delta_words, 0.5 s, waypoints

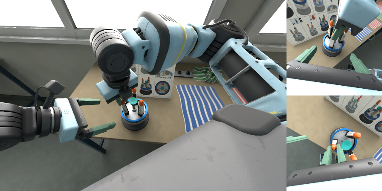R -82 295 223, -9 98 16, 77 -3 64, 17. L -139 293 167, 61 62 50, 63 1 -78, 108. Base. Head -25 50. Camera 1282, 0 77 64, 100 0 0

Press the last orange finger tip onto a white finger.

R right 1 down 10 away 1 tipaway 0 close 6 L right 0 B500500500 E500500
